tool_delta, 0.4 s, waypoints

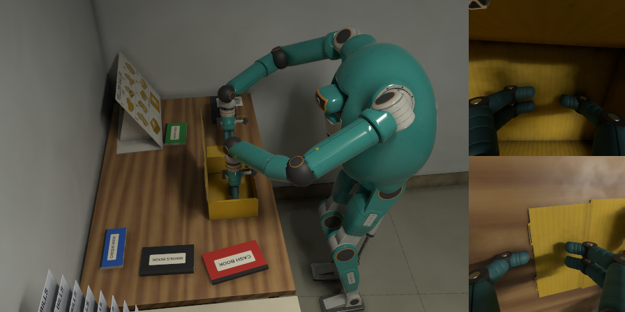R -54 1232 1618, 1 98 -21, 8 -21 -98, 48, tips 0 -33 129, 12 32 130, -12 32 130. L -32 1236 1309, -1 100 -4, 8 -4 -100, 33, tips 0 26 130, 12 -24 130, -12 -24 130. Base. Camera 1238, -2 62 78, 100 3 0

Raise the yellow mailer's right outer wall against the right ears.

R498510504500500500501t500499501i500500500m500501500 L501501516497501500515t500501501i500485508m500487507 B500500500
